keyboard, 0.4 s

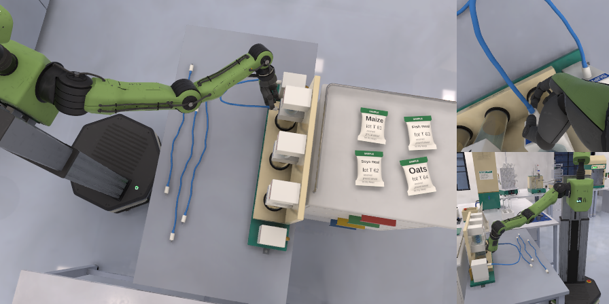R 158 1360 472, 35 35 -87, 4 92 39, 3, tips 20 33 106, 23 58 108, 6 45 62, -10 43 55. Base. Camera 1533, -1 97 22, 100 1 0

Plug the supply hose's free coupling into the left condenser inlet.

> x3 thumb 1 8 -6 index 2 -7 -6
